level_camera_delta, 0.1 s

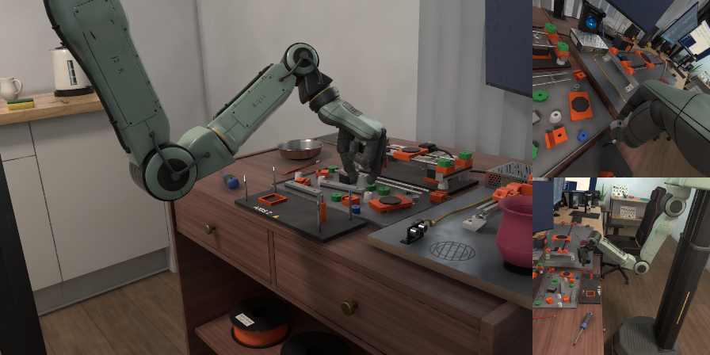R 180 305 957, 1 100 0, 89 0 -45, 5, tips 19 39 149, 21 73 150, 8 53 76, -14 51 68. Base. Camera 412, -2 30 96, 100 6 0

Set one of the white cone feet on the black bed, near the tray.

R478491496499494501495t501517495i502484494m500500500r500500500 B500500500
